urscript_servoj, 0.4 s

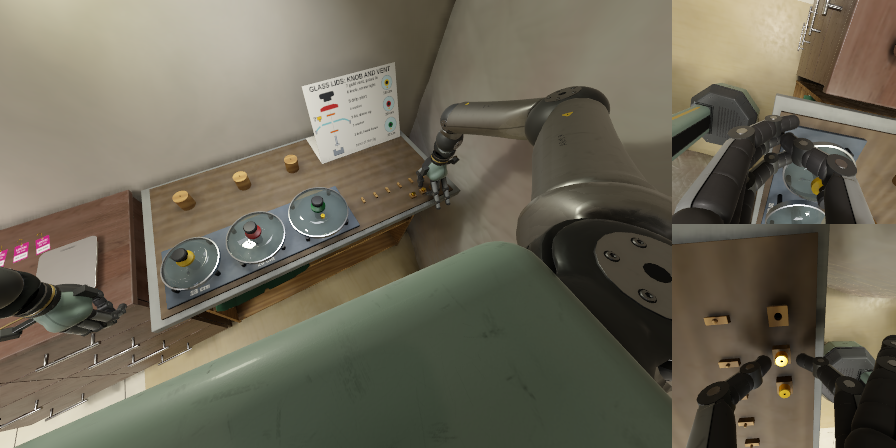R joints 84 56 -125 58 -54 16 -86, 514 -577 38, -2 0 -100, -100 -7 2, 28, tips 0 -24 145, 23 103 129, 0 22 146, -23 103 129. L joints 102 79 -118 113 -74 -4 -46, 406 443 156, 0 0 -100, 98 20 0, 0, tips 0 5 140, 23 7 141, 0 -6 147, -23 7 141. Torso joints 822. Base. Camera 115 -26 735, 47 -20 -86, -38 -92 0
servoj([1.4646, 0.9840, -2.1754, 1.0209, -0.9470, 0.2857, -1.4934]) # right
rq_move(199) # right
set_thumb([0.000, -0.024, 0.145]) # right
set_index([0.023, 0.103, 0.129]) # right
set_middle([0.000, 0.022, 0.146]) # right
set_ring([-0.023, 0.103, 0.129]) # right
servoj([1.7853, 1.3759, -2.0612, 1.9667, -1.2958, -0.0704, -0.7946]) # left
rq_move(255) # left
set_thumb([0.000, 0.005, 0.140]) # left
set_index([0.023, 0.007, 0.141]) # left
set_middle([0.000, -0.006, 0.147]) # left
set_ring([-0.023, 0.007, 0.141]) # left
set_torso([0.822])
set_base([0.000, 0.000, 0.0000])

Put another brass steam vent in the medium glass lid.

servoj([1.4603, 0.9827, -2.1748, 1.0165, -0.9422, 0.2862, -1.4933]) # right
rq_move(253) # left
set_thumb([0.000, 0.014, 0.143]) # left
set_index([0.023, -0.001, 0.145]) # left
set_middle([0.000, -0.005, 0.147]) # left
set_ring([-0.023, -0.001, 0.145]) # left
set_base([0.000, 0.000, -0.0001])
